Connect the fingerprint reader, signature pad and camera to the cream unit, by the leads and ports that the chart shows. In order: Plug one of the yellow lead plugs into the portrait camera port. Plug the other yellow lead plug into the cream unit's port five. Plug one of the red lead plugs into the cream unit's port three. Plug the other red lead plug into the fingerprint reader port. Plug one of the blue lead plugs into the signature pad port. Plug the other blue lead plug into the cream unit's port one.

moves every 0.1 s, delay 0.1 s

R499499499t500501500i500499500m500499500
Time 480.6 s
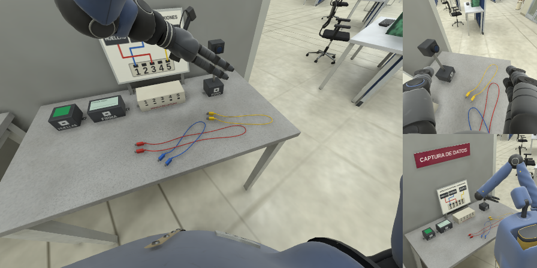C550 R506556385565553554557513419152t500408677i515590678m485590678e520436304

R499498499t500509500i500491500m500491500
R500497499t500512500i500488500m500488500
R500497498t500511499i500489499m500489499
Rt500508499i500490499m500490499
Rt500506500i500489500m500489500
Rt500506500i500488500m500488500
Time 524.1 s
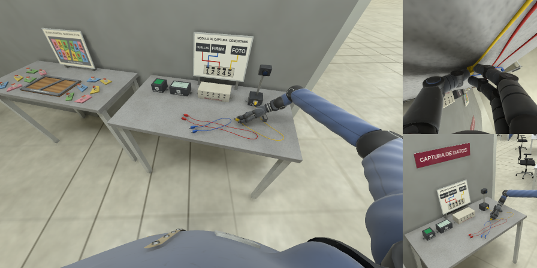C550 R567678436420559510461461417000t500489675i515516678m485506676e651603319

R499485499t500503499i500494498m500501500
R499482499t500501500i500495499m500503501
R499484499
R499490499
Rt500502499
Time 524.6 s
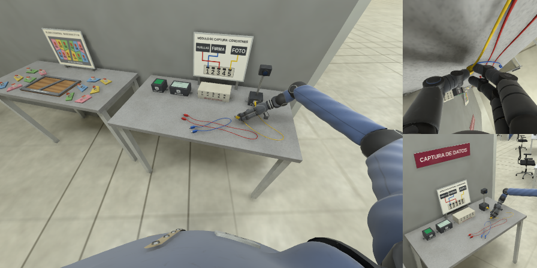C550 R567671436420559510461461417001t500488676i515515679m485508677e653601319

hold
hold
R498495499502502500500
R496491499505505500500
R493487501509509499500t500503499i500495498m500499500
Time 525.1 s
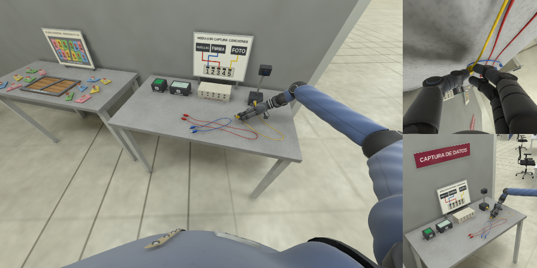C550 R566670436420559512459462417001t500488676i515515679m485508677e654601317

R489485503512511498500
R486486506514512497500t500504499
R483488508514513496500i500494498m500498499
R482490510513514495500t500505498i500493498
R481492510513513495500t500506498m500497499
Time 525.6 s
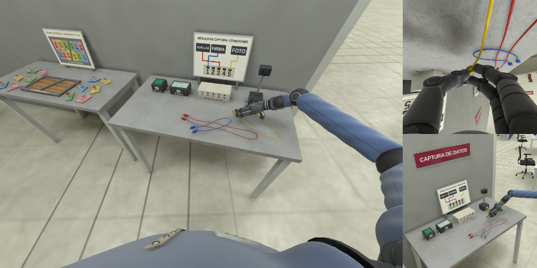C550 R560664440429558540441483421000t500489676i515515679m485506677e661607304

R481493510513513494500t500507497i500492497
R480494510512513492500
R480495510511514491500i500491497
R479496511511514491500
R480497511510513490500
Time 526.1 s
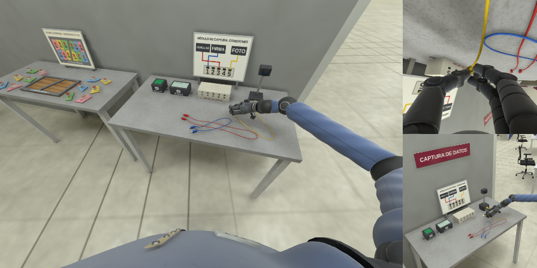C550 R551662447449555566424507436000t500490676i515515679m485505676e660614301

R480498511509513489500
R481498512508514488500
R480498512507514487500
R481498513506514487500e472511524
R480499513505514486500
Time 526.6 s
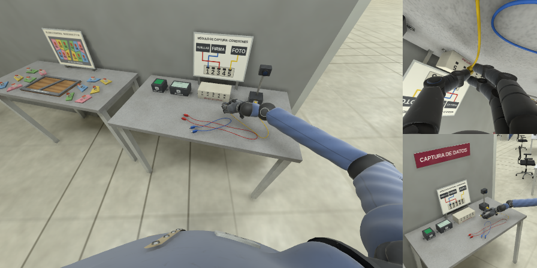C550 R543661454478552582415532457000t500490676i515514679m485505676e650622308

R481500513504514486500
R481500513503513486500
R482501513502513486500
R482501514501514486500
R482501514499514485500
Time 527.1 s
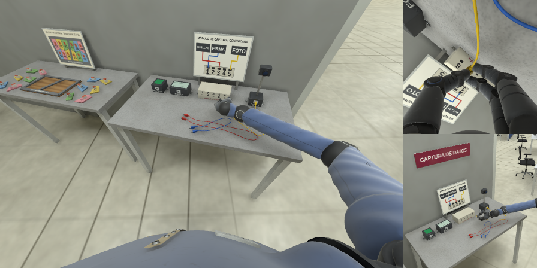C550 R535662461510549586418553479000t500490676i515514679m485505676e633623324

R483501515498514485500
R484502515498514486500
R485503516497514486500
R486503516495514487500
R487504516494514487500
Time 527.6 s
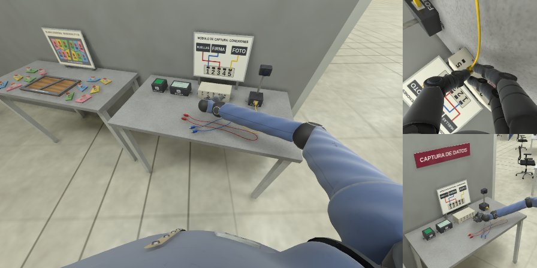C550 R529664470543546578431572495000t500490676i515514679m485505676e609617343

R490506515493514488500
R493506515493513489500
R496506512494510492500
R498503507496507494500
R500501502t500505498i500492497
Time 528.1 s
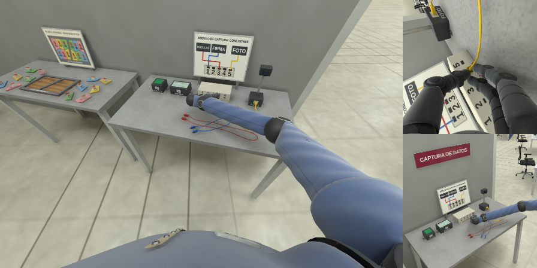C550 R526668477566545561444583500000t500490676i515514679m485505676e582618352

R500499500t500504498i500493497
Rt500502500i500495498m500502501
hold
hold
Rt500503499
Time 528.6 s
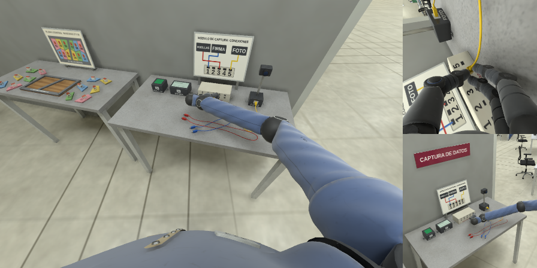C550 R526669477567544559445584500000t500489677i515514679m485506677e578618353

R500498499
R507496499500501501500
R515494499500502503500
R523492500501503505500
R528491500501504506500
R523492500501503504500
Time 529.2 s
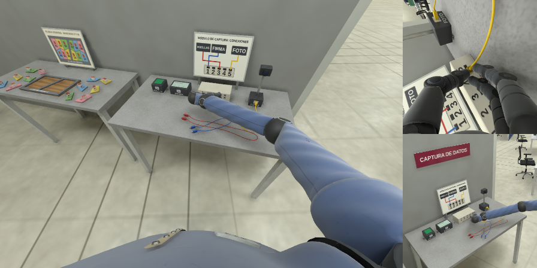C550 R532667477567547558442581501000t500489677i515514679m485506677e583619351

R514495499501501502500
R505497499501501501500
hold
hold
hold
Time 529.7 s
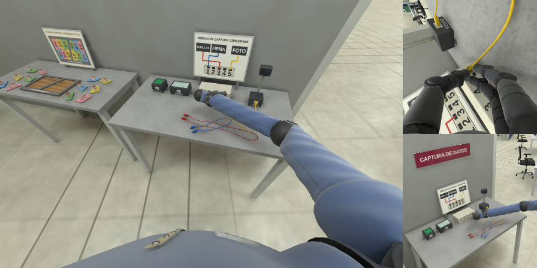C550 R539666477566550556438578504000t500489677i515514679m485506677e588620349

hold
R500498499
hold
hold
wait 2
R498500499500499499500
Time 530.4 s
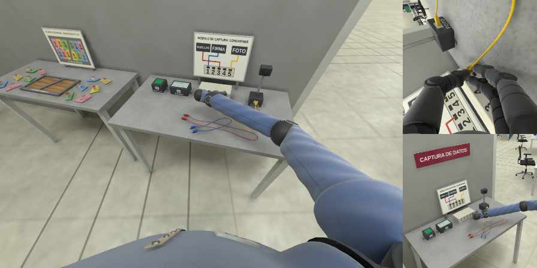C550 R540665477566550556438578504000t500489677i515514679m485506677e588620349

R497502500
R497503500501499498500
R497503500501499498500
R498502499501499498500
R497502499
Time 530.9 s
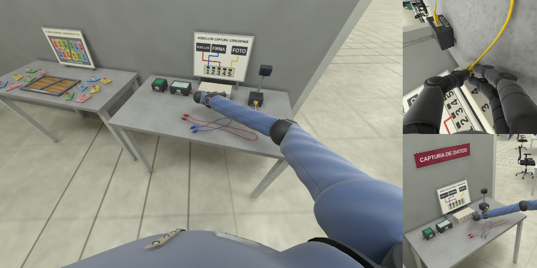C550 R539667478567547558440580504000t500489677i515514679m485506677e588619350

R497503500501499498500
R497502500501499498500
R498502500501499498500
R498501500
R498501500501499499500
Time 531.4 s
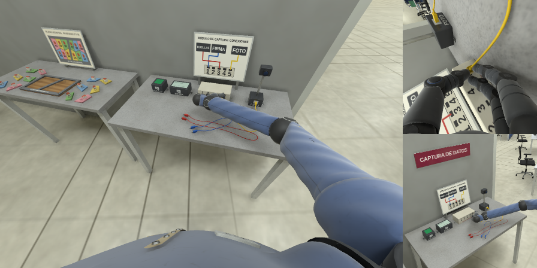C550 R538669478567544559443582504000t500489677i515514679m485506677e587618351

R498500500501499499500
R499500502
R500499503
R500499503
R500498502
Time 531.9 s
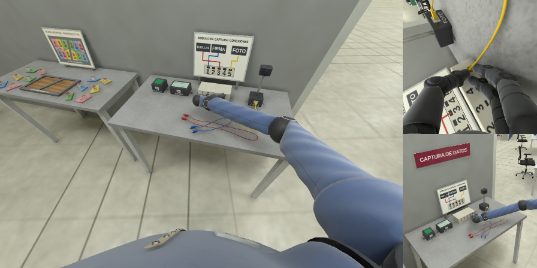C550 R538670480567543560443582505000t500489677i515514679m485506677e586617351

R500498501
hold
R500498500500500499500t500504498i500494498m500499500
Rt500505498
Rt500506497i500492497m500497499
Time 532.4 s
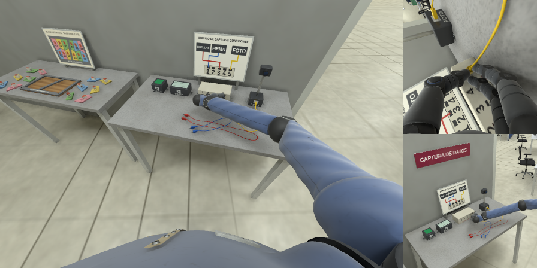C550 R538670480568543560444583505000t500489676i515514679m485506677e586616352

R501499502t500509496i500489496m500495498
R502499505t500511495i500488495m500494497
R503498506t500511495i500487495m500494497
R504498507t500511495
R505498508
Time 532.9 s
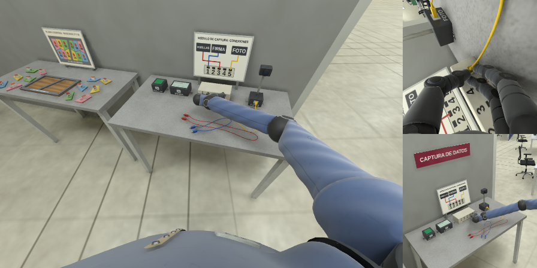C550 R539670482568543560444583504000t500491676i515514678m485503676e585616352

R505498509m500496498
R505498508
hold
hold
R501498501
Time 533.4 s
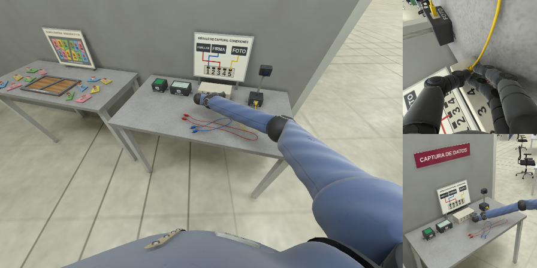C550 R539670484568543560444583504000t500491675i515515678m485503676e584616353

R499498497i500487496
R499498497t500504498i500492497m500501500
R498497497t500494500i500500499m500511502
Rt500487501i500506499m500517502
Rt500486501i500507499m500516502
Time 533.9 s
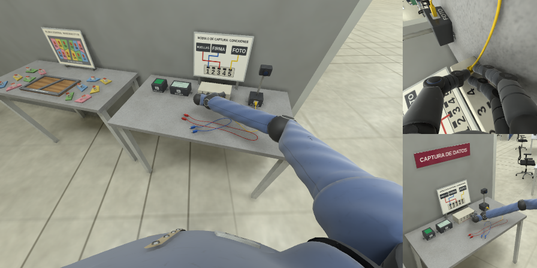C550 R539670482568543560444583504001t500488675i515515678m485509677e585616352

R499497499t500491501i500507500
R498497499i500503500
R493497498
R488496496
R485496494
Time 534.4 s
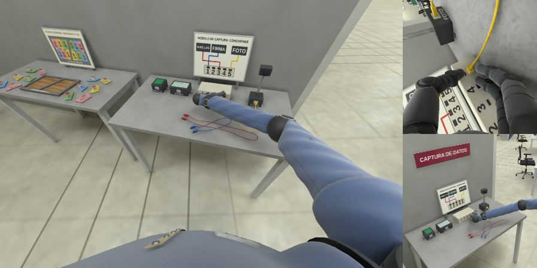C550 R537669482568543560444583505022t500477677i515522678m485521678e584616352

R486496493
R491497495
hold
R499498499
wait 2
R497495497502497502500
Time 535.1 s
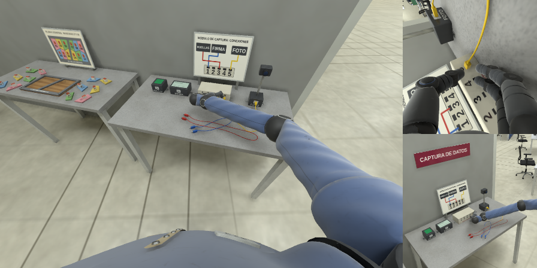C550 R533669480568543560444583505023t500477677i515522678m485522678e582616353

R495492494503494504500
R493489490504490507500
R489488488505487509500
R487488487506486510500
R485489487505485511500
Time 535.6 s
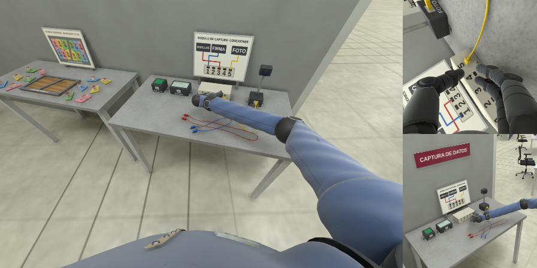C550 R530665477555544571436577501023t500477677i515522678m485522678e594615350

R483491488504485512500
R483492488503485512500e530511481
R482493488503484512500e528515479
R482493488502484513500e525517477
R482494488501485513500e521519476
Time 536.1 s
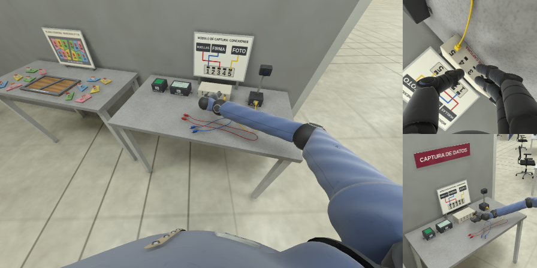C550 R521660471524547585423562487023t500477677i515522678m485522678e611618341

R481495488500485513500e517521476
R481496488499484512500
R481496489498484512500
R481497489496485512500
R481498489495485512500
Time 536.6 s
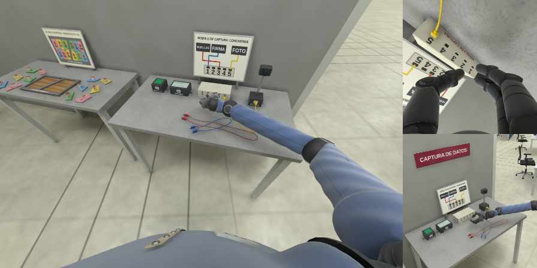C550 R510658466490550586417544465023t500477677i515522678m485522678e619628330

R480498490494484512500
R480498490494484511500
R479499490492484511500
R479500490491485510500
R479500491491485509500
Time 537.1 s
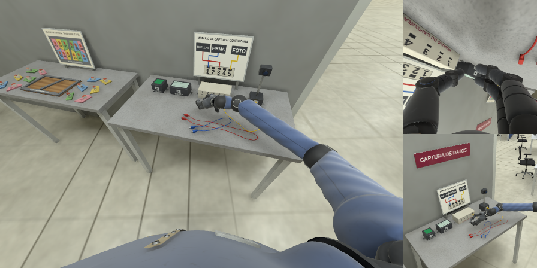C550 R499658460457553573424523439023t500477677i515522678m485522678e621632326

R479501490490484508500
R479502491489484508500
R479502492488485507500
R479504491488485505500
R479505491488484504500
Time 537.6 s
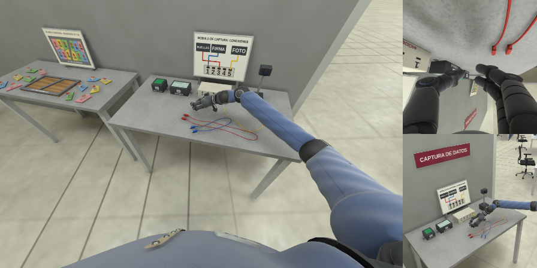C550 R488660455433556549441500419023t500477677i515522678m485522678e616628332

R479507492487484503500
R479509493487485502500
R482511494487485501500
R485512495488486500500
R490511497491489499500
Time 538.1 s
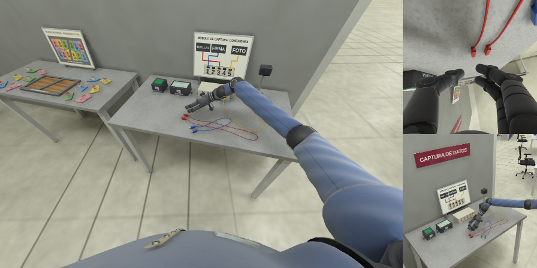C550 R478664451421558519463480409023t500477677i515522678m485522678e602620344

R495508498493493499500
R499504498496496499500
hold
hold
hold
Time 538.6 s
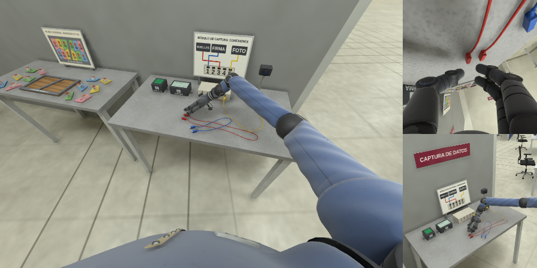C550 R475669449420560500477468408023t500477677i515522678m485522678e593613351

R498499499
hold
hold
hold
R499506496
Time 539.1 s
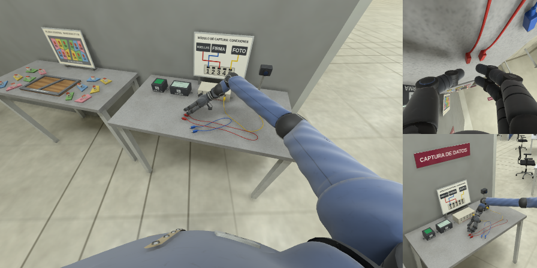C550 R475669450420560500477468408023t500477677i515522678m485522678e592613352

R498513493501501499500
R498517493
R499514496t500504500i500496500m500495500
R499508498t500505500m500494500
R499503499t500505500i500496500m500494500
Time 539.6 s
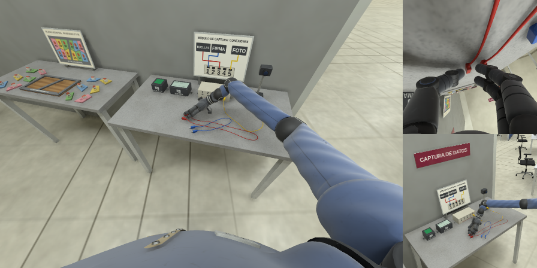C550 R475676448420561501476469408019t500479677i515520678m485520678e593616350

R499501499500500500500t500505500i500496500m500494500
R499501499t500505500i500496500m500494500
R499501499t500505500i500496500m500494500
R499501499t500505500i500496500m500494499
Rt500505500i500495500m500495500
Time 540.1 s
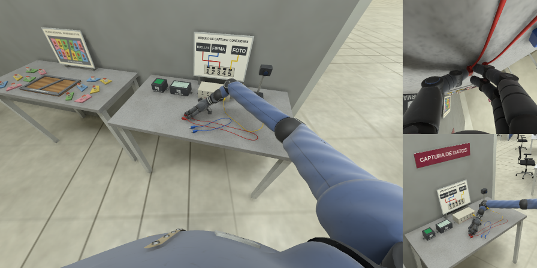C550 R475677448420560501476469408004t500486677i515515678m485511678e592617350

Rt500501499i500499499m500498499
R499500499t500504497i500496498m500497498
R499499499t500508496i500493497m500495497
R499498499i500492497m500495498
Rt500505498m500498499
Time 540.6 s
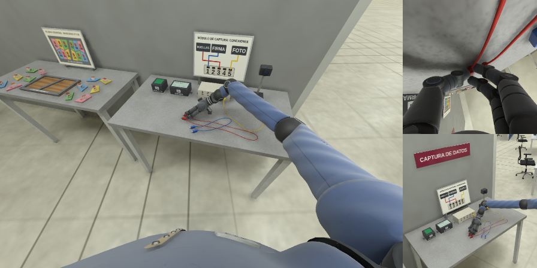C550 R475677448420560501476469408000t500489675i515515678m485505676e592617350

R499497499t500501499i500494498m500501500
R499496499t500502499m500500501
R499491499t500501500i500496499m500501501
R499486498
R499483499
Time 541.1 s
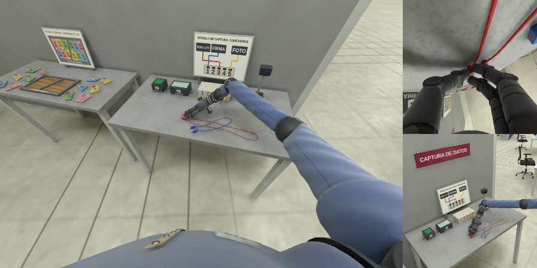C550 R475675448420560501476469408000t500489676i515514678m485505677e593616350

R499484499t500503499
R499489499
hold
hold
hold
R499496498502502500500
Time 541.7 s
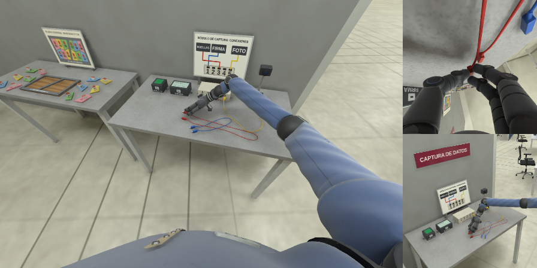C550 R475670448420560501476469408000t500489676i515514678m485505677e594614350

R500492498505506501500
R502489499509510501500
R503486501511512501500i500495498m500499500
R505485503512514501500t500504499i500494498
R506487505513514500500t500505498i500493497m500498499
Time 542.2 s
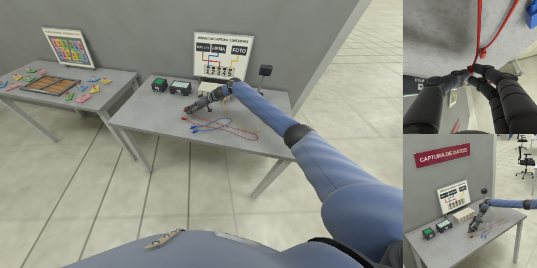C550 R475667448421559514467477409000t500489676i515514678m485505677e603622343

R508490506513514499500t500506498m500497499
R509491507513515498500t500506497i500492497m500497498
R509494507513515497500t500507497i500491497m500497498
R509495507512515496500
R509496508512515494500m500497499
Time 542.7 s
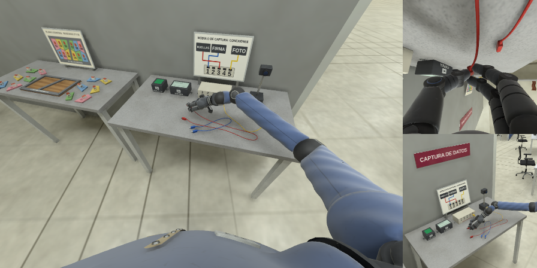C550 R481661453432554549442501419000t500490676i515514678m485503676e613631331

R508497509512515493500
R508499509511515493500
R508499509510515492500
R508499510509515491500
R507501509509515490500
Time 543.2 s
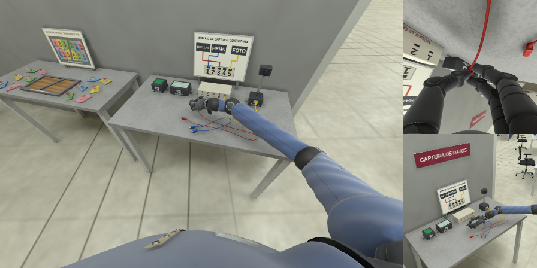C550 R487660459455549574424523439000t500490676i515514678m485503676e614637327

R507501509508515489500
R507501510507516489500
R507501510507516488500
R507502510506515488500
R507503511504515487500
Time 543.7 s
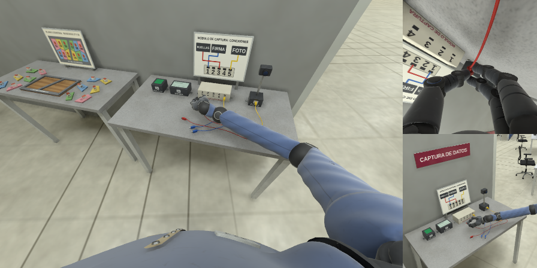C550 R492660465485544589417544464000t500490676i515514678m485503676e608634332

R507503511503516487500
R506503511503516487500
R506503511502516487500
R506502511500516487500
R505502511499516487500
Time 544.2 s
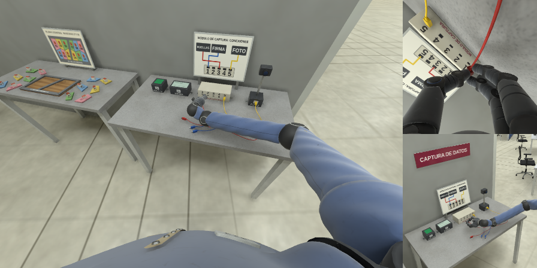C550 R497663470515539591422561487000t500490676i515514678m485503676e595619348

R505503512498516487500
R505503512497516487500i500490496
R504504512496515487500
R503504511496515488500
R503505511495515489500
